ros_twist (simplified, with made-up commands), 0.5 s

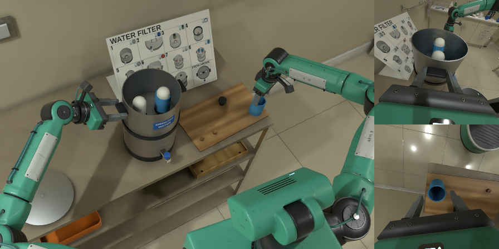R 656 -385 106, 0 0 -100, -49 87 -1, 70. L 645 176 275, 15 -87 -47, -99 -17 0, 50. Base. Camera -99 349 1374, 48 -27 -84, -36 -93 10

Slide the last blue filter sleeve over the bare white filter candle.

right_twist: {linear: {x: -0.002, y: 0.003, z: -0.072}, angular: {x: 0.00, y: 0.00, z: 0.00}}
right_gripper: {position: 0.070}
left_twist: {linear: {x: 0.000, y: 0.000, z: 0.000}, angular: {x: 0.00, y: 0.00, z: 0.00}}
left_gripper: {position: 0.040}
cmd_vel: {linear: {x: 0.000, y: 0.000}, angular: {z: 0.000}}
